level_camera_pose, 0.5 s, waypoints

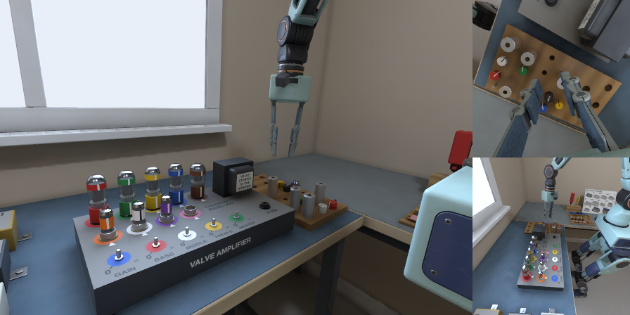R 130 126 632, -1 100 -1, -99 -1 14, 32. Base. Camera 297, 1 24 97, 100 -5 0
R532531408499600499401499514032 B500500500

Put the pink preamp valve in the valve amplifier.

R547546419499600500402499519032
